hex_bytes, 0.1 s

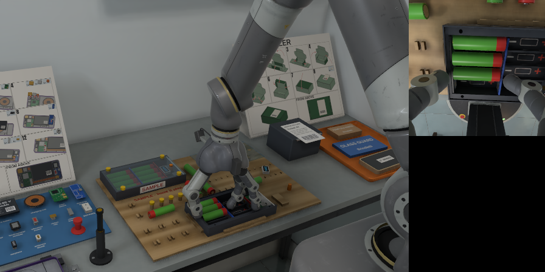R 74 664 912, -2 100 -1, 86 3 51, 69, tips 0 -47 176, 30 95 177, 0 45 178, -30 95 176. Camera 720, 3 47 88, 100 -7 0

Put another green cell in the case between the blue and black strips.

81B8297A98008008008A080080080080089A7A680080080080088D7B3
